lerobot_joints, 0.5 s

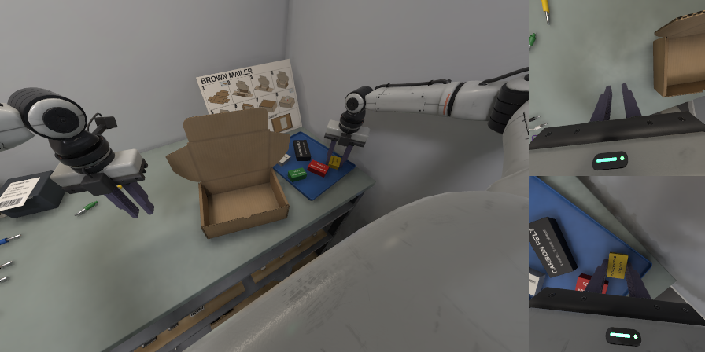R joints 102 74 -124 81 93 -67 61, 441 -547 18, 4 -6 -100, -82 -57 0, 40. L joints 103 23 -107 87 103 -79 45, 499 97 123, 0 0 -100, -27 -96 0, 24. Torso joints 398. Base. Head -31 48. Camera 137 -41 515, 57 -34 -74, -52 -86 0
{"right_j1.pos": 101.9, "right_j2.pos": 74.3, "right_j3.pos": -123.6, "right_j4.pos": 81.1, "right_j5.pos": 93.3, "right_j6.pos": -66.8, "right_j7.pos": 61.0, "right_grip.pos": 31, "left_j1.pos": 103.0, "left_j2.pos": 23.2, "left_j3.pos": -106.9, "left_j4.pos": 86.5, "left_j5.pos": 103.1, "left_j6.pos": -79.3, "left_j7.pos": 44.7, "left_grip.pos": 19, "t1.pos": 398.2, "forward.pos": 0.0, "left.pos": 0.0, "turn_left.pos": 0.0, "pan.pos": -31.0, "tilt.pos": 48.1}

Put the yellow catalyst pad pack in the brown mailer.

{"right_j1.pos": 106.3, "right_j2.pos": 76.1, "right_j3.pos": -120.7, "right_j4.pos": 83.2, "right_j5.pos": 92.2, "right_j6.pos": -73.8, "right_j7.pos": 61.3, "right_grip.pos": 29, "left_j1.pos": 103.0, "left_j2.pos": 23.2, "left_j3.pos": -106.9, "left_j4.pos": 86.6, "left_j5.pos": 103.1, "left_j6.pos": -79.3, "left_j7.pos": 44.7, "left_grip.pos": 19, "t1.pos": 398.2, "forward.pos": 0.0, "left.pos": 0.0, "turn_left.pos": 0.0, "pan.pos": -31.0, "tilt.pos": 48.1}
